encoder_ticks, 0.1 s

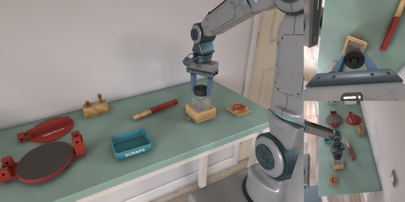R joints 11 1 11 118 -1 61 66, 433 0 121, 2 -1 -100, 91 42 1, 57. Torso joints 428. Camera -192 439 494, 83 -30 -48, -38 -92 -8
2171,2057,2177,3386,2037,2738,2798,57,428

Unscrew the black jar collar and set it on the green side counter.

2172,2057,2177,3387,2039,2737,2708,23,428
